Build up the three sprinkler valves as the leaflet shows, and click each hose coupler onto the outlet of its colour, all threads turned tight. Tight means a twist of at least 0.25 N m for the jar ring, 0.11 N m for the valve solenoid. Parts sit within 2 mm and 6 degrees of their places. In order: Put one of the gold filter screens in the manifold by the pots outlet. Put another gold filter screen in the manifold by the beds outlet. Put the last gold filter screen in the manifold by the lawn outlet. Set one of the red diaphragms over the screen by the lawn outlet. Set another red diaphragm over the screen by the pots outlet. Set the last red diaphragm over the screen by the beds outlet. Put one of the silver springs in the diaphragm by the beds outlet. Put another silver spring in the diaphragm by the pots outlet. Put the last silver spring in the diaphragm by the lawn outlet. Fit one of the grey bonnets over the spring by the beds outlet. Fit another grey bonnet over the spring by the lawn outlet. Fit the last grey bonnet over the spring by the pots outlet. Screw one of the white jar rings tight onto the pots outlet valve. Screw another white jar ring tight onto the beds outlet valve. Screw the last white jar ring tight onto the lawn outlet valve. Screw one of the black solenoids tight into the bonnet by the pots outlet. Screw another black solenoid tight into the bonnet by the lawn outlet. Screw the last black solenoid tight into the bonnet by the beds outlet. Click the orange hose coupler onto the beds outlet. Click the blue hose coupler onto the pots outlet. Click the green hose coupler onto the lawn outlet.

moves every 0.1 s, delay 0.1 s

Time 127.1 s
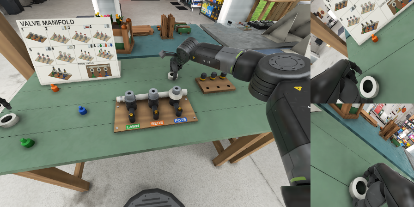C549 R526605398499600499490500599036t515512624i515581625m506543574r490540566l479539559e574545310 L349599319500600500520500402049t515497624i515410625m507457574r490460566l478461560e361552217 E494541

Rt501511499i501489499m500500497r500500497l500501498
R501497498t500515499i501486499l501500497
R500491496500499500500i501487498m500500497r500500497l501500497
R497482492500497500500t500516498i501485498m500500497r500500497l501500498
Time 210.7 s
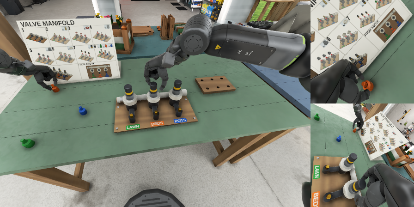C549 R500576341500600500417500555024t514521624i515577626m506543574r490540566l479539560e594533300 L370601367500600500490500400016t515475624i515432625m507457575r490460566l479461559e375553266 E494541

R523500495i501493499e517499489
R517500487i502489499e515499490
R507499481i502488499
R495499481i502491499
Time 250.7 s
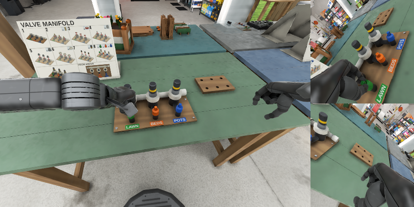C549 R590580314500600500491500600029t514516624i515577626m507543574r490540566l478539560e634562231 L475591320500600506460505409000t516461623i516440625m507455563r490457556l478458551e386541280 E494541

L499513500
L498515500t500490497
L498516499t500491497i501509497
L498517500t500496499i500505499m500501501r500500501l501500501
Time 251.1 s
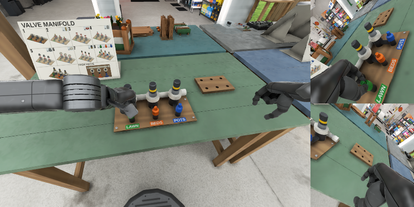C549 R590580314500600500491500600029t514516624i515577626m507543574r490540566l478539560e634562232 L475592321501600507460507409000t516461623i516440625m507455563r490457556l478458551e386542281 E494541

Lm500501503r500501502l501501502
L498515501
L498510500
L498505500m500500502r500500502l500501502e500497500
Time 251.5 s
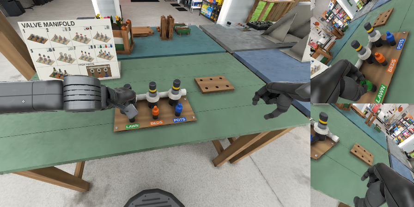C549 R590580314500600500491500600029t514516624i515577626m507543574r490540566l478539560e634562232 L475592321501600507460507409000t515462623i516439625m507456565r490458558l479459552e386542281 E494541

L498500500
L498496500
L498495500
Lt500493498i501507498
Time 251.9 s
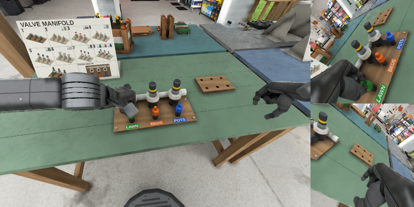C549 R590579314500600500491500600029t514516624i515577626m507543574r490540566l478539560e634562231 L475591319500600505460505409000t516462623i515439625m507456567r490458560l478460554e386540279 E494541

Lt500492497i502509497m500500499r500500499l500499499
Lt500491497i502510497r500500498
Lt500490497i502511496m500500498l500499498
L499499499t499489496i501512496m500499498r500499498
Lm500499498r500499498l501499498
Lm500499498
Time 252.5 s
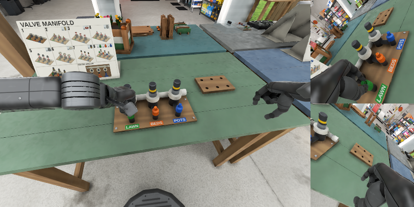C549 R590579314500600500491500600029t514516624i515577626m507543574r490540566l478539560e634562231 L475591320500600505460505409000t516461624i516440625m507455565r490457558l478459552e386540279 E494541

hold
Lt500491497i502510497r500500499
Lt500496499i501505499
L498497500t500501500i500499500m500500501r500500501
Lt500501500r500500501
Lt499502500i499499500
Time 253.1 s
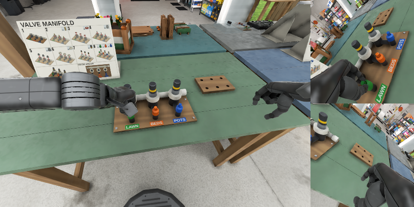C549 R590579314500600500491500600029t514516624i515577626m507543574r490540566l478539560e634562231 L474591320500600505460505409001t516463624i516438626m507455563r490457557l479458551e386540279 E494541

L499499499t500502500i500498500
Lt500503500i500496500
Lt500512500i500490499m500502503r500502503l500502504
Lt499517501i499486500m500500504r500501503l500501503
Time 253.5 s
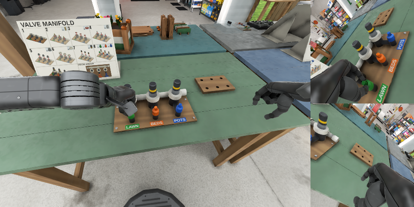C549 R590580314500600500491500600029t514516624i515577626m507543574r490540566l478539560e634562231 L474591320500600505460505409006t516466624i516435625m507455564r490457557l479458551e386540279 E494541

Lt499515500i499490500m499502508r500503504l501502506
Li500495500m499500506r500502504l500501504
Lt500504500m500501505l500501504
Lr500500502
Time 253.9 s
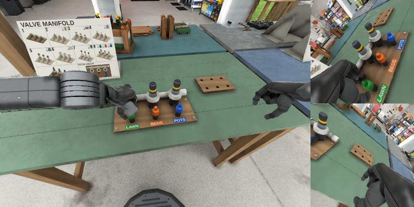C549 R590580314500600500491500600029t514516624i515577626m507543574r490540566l478539560e634562231 L474591320500600505460505409028t515483624i515423625m506457573r490461563l478461558e386540279 E494541

Lm500500502r500500502
Ll501500501
Lr500500502
Lr500499501l500500501
L498494499
L496487498
L486484494500502500500
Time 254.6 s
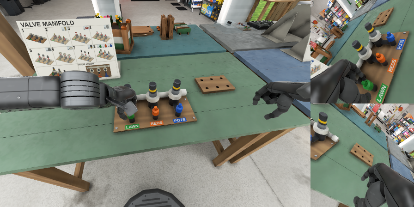C549 R590580314500600500491500600029t514516624i515577626m507543574r490540566l478539560e634562231 L474590319500600505460505409028t515483624i515423625m506456574r490460566l479461560e386540279 E494541

L472486489500503500500
L460488485499505500500
L453491482498506500500
L451492481498507500500
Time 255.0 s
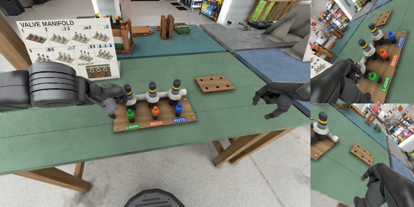C549 R590580314500600500491500600029t514516624i515577626m507543574r490540566l478539560e634562231 L464585316500600505456504410028t515483624i515423625m506456574r490460566l478461560e377539269 E494541

L450492480499507500500
L451492480499508500500
L451492481498508500500
L451493482498507501500
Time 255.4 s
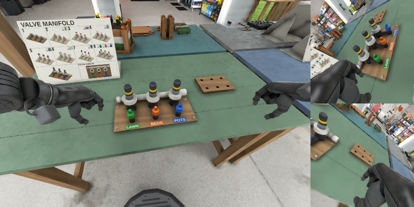C549 R590579314500600500491500600029t514516624i515577626m507543574r490540566l478539560e635562231 L445581308501600503447503415028t515483624i515423625m506456574r490460566l478461560e364544246 E494541

L451493482498507501500
L454494482498507501500
L458495484499506500500
L467499488499504501500
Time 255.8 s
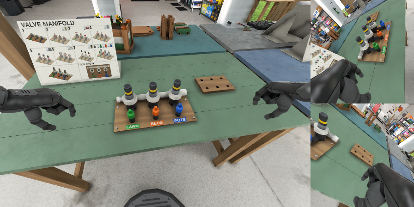C549 R590579314500600500491500600029t514516624i515577626m507543574r490540566l478539560e635562231 L425579301500600501439501421028t515483624i515423625m506456574r490460566l478461560e360549224 E494541

L479503493499502501500
L489505497
hold
hold
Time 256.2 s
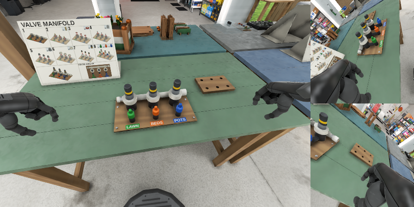C549 R590579314500600500491500600029t514516624i515577626m507543574r490540566l478539560e635562231 L415579297500600500436500423028t515483624i515423625m506456574r490460566l478461560e360551215 E494541

L501499501500501500500
hold
hold
hold
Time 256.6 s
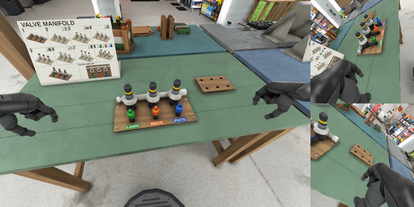C549 R590579314500600500491500600029t514516624i515577626m507543574r490540566l478539560e635562231 L415579297500600500435500424028t515483624i515423625m506456574r490460566l478461560e360551215 E494541

hold
L500500501
L501500502
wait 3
L506497505t500499500
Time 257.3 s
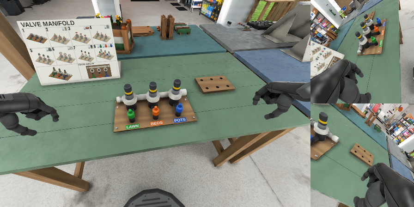C549 R590579314500600500491500600029t514516624i515577626m507543574r490540566l478539560e635562231 L415580297500600500435500424028t515483624i515423625m506456574r490460566l478461560e360551216 E494541

L514494511t500494499i500505500m500500499l501500499
L525490519t500499500i500501500m500501500l501500500
L532488524t500496500i500503500m500500499e502486543
Re500498500 L538486529t500502500i500499500m500500501e507481550
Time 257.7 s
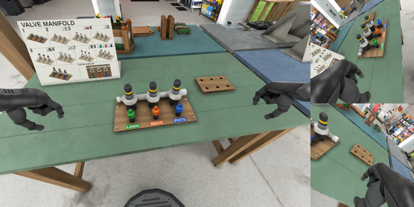C549 R590579314500600500491500600029t514516624i515577626m507543574r490540566l478539560e635562232 L421577301500600500435500424024t515480624i515426625m506457574r490460566l479461559e360549224 E494541

L541484531e511480554
L543485532t500502500e516481556
L543486532e520481552
L544489532e524481550
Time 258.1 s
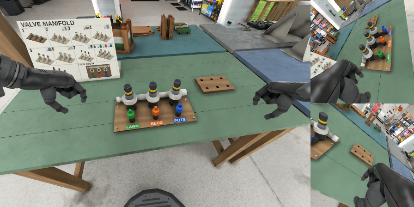C549 R590579314500600500491500600029t514516624i515577626m507543574r490540566l478539560e635562231 L437571313500600500435499424026t515481624i515425625m506457575r490460566l479461560e365541245 E494541

L543492531e527483547
L543495532
L544497532
L540499530
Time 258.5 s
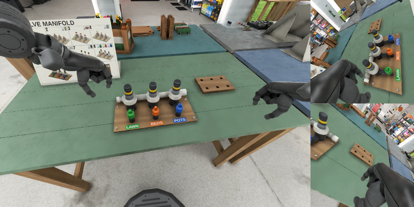C549 R590579314500600500491500600029t514516624i515577626m507543574r490540566l478539560e635562231 L456568327500600499435499424026t515482624i515425625m506457575r490460566l479461560e376534266 E494541

L535500526
L525504518
L514507510
L504505504
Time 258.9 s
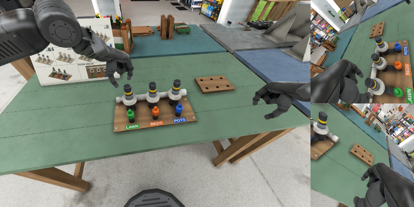C549 R590580314500600500491500600029t514516624i515577626m507543574r490540566l478539560e634562231 L470569337499600499435499424026t515482624i515425625m506457575r490460566l479461560e388532279 E494541

hold
hold
hold
hold
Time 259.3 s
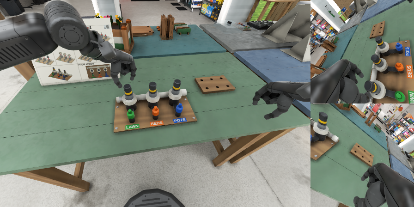C549 R590580314500600500491500600029t514516624i515577626m507543574r490540566l478539560e634562231 L472570339500600500435500424026t515482624i515425625m506457575r490460566l479461560e389533280 E494541

hold
hold
L498498498
hold
L499499498
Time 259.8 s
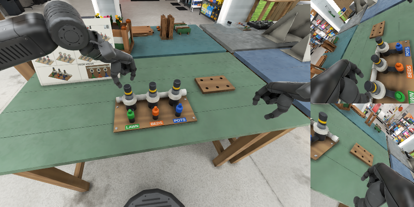C549 R590580314500600500491500600029t514516624i515577626m507543574r490540566l478539560e634562231 L472570338500600500435500424026t515482624i515425625m506457575r490460566l479461560e389533280 E494541

hold
hold
hold
L499503499500499499500e500497499
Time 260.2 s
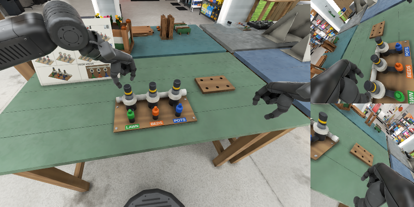C549 R590580314500600500491500600029t514516624i515577626m507543574r490540566l478539560e634562231 L472570338500600500435500424026t515482624i515425625m506457575r490460566l479461560e389533280 E494541

L499507499e499500499
L499511499
L499512499
L499511499
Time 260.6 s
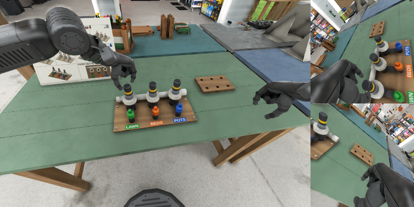C549 R590579314500600500491500600029t514516624i515577626m507543574r490540566l478539560e634562231 L472573338500600500436500423026t515482624i515425625m506457575r490460566l479461560e388533280 E494541

L499508499
L499504499
hold
hold
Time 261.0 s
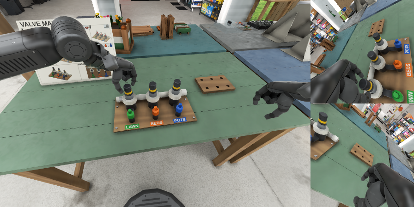C549 R590579314500600500491500600029t514516624i515577626m507543574r490540566l478539560e634562231 L472577338500600500436500423026t515481624i515425625m506457575r490460566l479461560e388535280 E494541

Lt500497500i500502500
Lt500495500i500504500
Lt500495500
Lt500496500i500504500
Lt500496500i500504500
Li500504500
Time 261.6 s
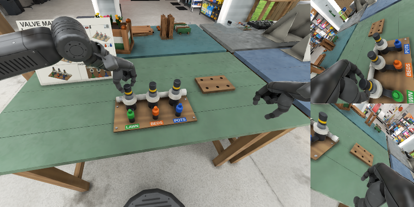C549 R590579314500600500491500600029t514516624i515577626m507543574r490540566l478539560e634562231 L472577338500600500436500423018t515476624i515429625m506457575r490460566l479461560e388535280 E494541

Lt500496500i499504500
Lt500496500i499504500
Lt500496500i500504500
Lt500496499i501505499m500500499
L499500500t501486496i502514496m500500497r500500498l500500498
Lt503477492i504524492r500500497
Lt502475490i504525490m500500497l500500497
Lt502474490i504526490m500500497r500500497
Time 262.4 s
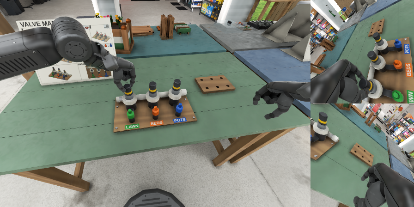C549 R590579314500600500491500600029t514516624i515577626m507543574r490540566l478539560e634562231 L472577338500600500436500423010t515471624i515435625m506457571r491460563l479461557e388535280 E494541

Lm500500497r500500497l501500497
Lm500500497
L499499499500502500500m500500497r500500497l500499498
L499499499500509500500m500500497l500500498
L499499500500516500500m500500497r499499497l500500498
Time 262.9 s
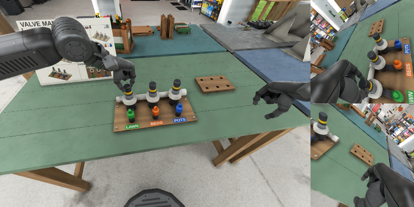C549 R590579314500600500491500600029t514516624i515577626m507543574r490540566l478539560e634562231 L472577338500600500434500425010t515471624i515435625m506456567r491460560l479460554e388536280 E494541

L499499499500520500500
L499499499500520500500m500499497l500499498
L500499498500516500500
L500499498500511500500t496475491r500499499
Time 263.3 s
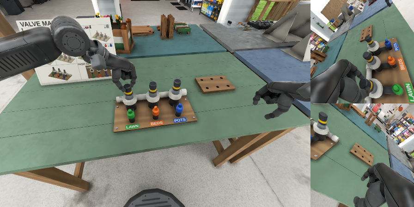C549 R590579314500600500491500600029t514516624i515577626m507543574r490540566l478539560e635562231 L472577338500600500417500444010t520470624i515435625m507456564r490459557l479460552e389539281 E494541

L500499498500508499500
L500499498500507499500t495475491r500498499l500499499
L500499498500507500500e502501502
L499499499500500500500
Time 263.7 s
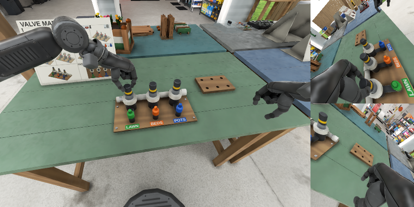C549 R590579314500600500491500600029t514516624i515577626m507543574r490540566l478539560e635562231 L472577338501600500412501453010t520470624i515435625m507455563r490458556l478459551e389541282 E494541

Lt494475491i505526490
hold
Lt493475491
hold
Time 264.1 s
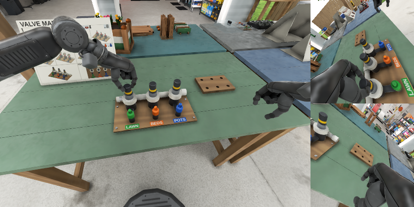C549 R590579314500600500491500600029t514516624i515577626m507543574r490540566l478539560e634562231 L472577338501600500412500452010t520470624i519435625m507455563r490457556l478458551e389540281 E494541

Lt495478492i500524490
Lt497489497i499511497
Lt501500500i501500500
Lt501501500i503499500
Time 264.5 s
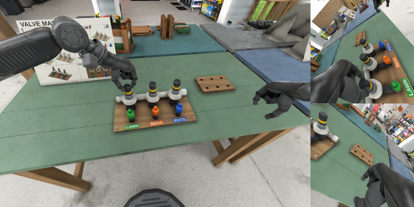C549 R590579314500600500491500600029t514516624i515577626m507543574r490540566l478539560e634562231 L472577338501600500412500452011t518471624i517435625m507455563r490457556l478458551e389540282 E494541

Lt501501500i502498500
Lt500502500i501498500
Lt500504500i501497500
Lt497512500i499491500m500501505r500500503l500501504
Lt496510500i497492500m500502507r500501504l500501503
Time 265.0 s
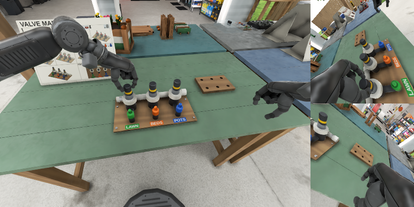C549 R590579314500600500491500600029t514516624i515577626m507543574r490540566l478539560e634562231 L472577338501600500412500453016t520474624i520431626m507455563r490457556l478458551e389540282 E494541

Lt496506500i496495500m500501509r500502507l501502505
Ll500500503
Lm500499504r500500503l500500503
Li499500500r500500502l500500503
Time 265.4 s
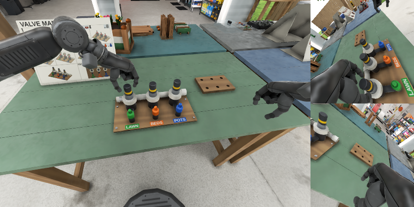C549 R590579314500600500491500600029t514516624i515577626m507543574r490540566l478539560e634562231 L472577338501600500412500453028t516483624i516424626m507457572r490459563l478460556e389540282 E494541

Lr500500502l500500502
hold
L499492499l501500501
L499483498r500501501
L489477492500499500500
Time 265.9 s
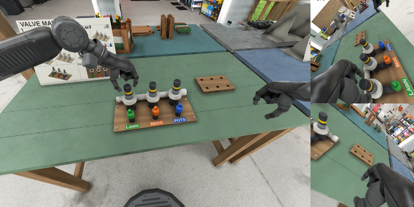C549 R590579314500600500491500600029t514516624i515577626m507543574r490540566l478539560e634562231 L472576338501600500412500453028t516483624i515424626m507456574r490459565l478460559e389540282 E494541

L476479482l500501501
L462486472500499500500
L455493467500499500500
L451499464500498500500
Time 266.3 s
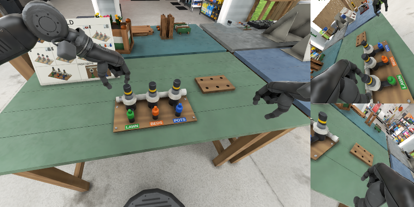C549 R590579314500600500491500600029t514516624i515577626m507543574r490540566l478539560e634562231 L464568332501600500412500452028t516483624i515424626m507456574r490460566l479461560e382538275 E494541

L452502464500498500500e467509452
L453505465500498500500e471508449
L453508465
L453511465499499500500
